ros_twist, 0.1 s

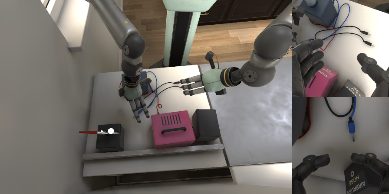R 652 -226 836, 18 -13 -97, 71 70 4, 33, tips 0 -26 129, 23 101 130, 0 24 130, -23 99 132. L 587 30 955, -30 -57 -77, -63 72 -29, 60, tips 0 40 145, 23 -38 146, 0 -38 147, -23 -38 147. Base. Camera 940 -75 1470, -46 -12 -88, -15 99 -6

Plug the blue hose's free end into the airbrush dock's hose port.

right_twist: {linear: {x: 0.028, y: 0.086, z: -0.108}, angular: {x: 0.07, y: 0.01, z: -1.16}}
right_gripper: {position: 0.033}
right_thumb: {thumb_x: 0.000, thumb_y: 0.000, thumb_z: 0.000}
right_index: {index_x: 0.000, index_y: 0.000, index_z: 0.000}
right_middle: {middle_x: 0.000, middle_y: 0.000, middle_z: 0.000}
right_ring: {ring_x: 0.000, ring_y: 0.000, ring_z: 0.000}
left_twist: {linear: {x: 0.000, y: 0.000, z: 0.000}, angular: {x: 0.00, y: 0.00, z: 0.00}}
left_gripper: {position: 0.060}
left_thumb: {thumb_x: 0.000, thumb_y: 0.000, thumb_z: 0.000}
left_index: {index_x: 0.000, index_y: 0.000, index_z: 0.000}
left_middle: {middle_x: 0.000, middle_y: 0.000, middle_z: 0.000}
left_ring: {ring_x: 0.000, ring_y: 0.000, ring_z: 0.000}
cmd_vel: {linear: {x: 0.000, y: 0.000}, angular: {z: 0.00}}
